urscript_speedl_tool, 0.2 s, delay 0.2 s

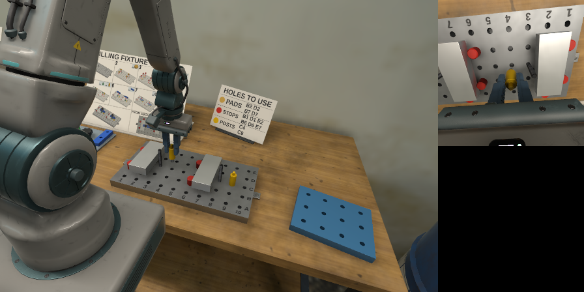R -103 447 589, 0 100 1, -97 0 26, 19. Base. Camera 552, 5 58 81, 100 -9 0

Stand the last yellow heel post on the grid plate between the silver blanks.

speedl(in_tool([0.001, 0.000, 0.018, 0.00, 0.00, 0.00]), a=5)
rq_move(235)
set_base([0.000, 0.000, 0.00])
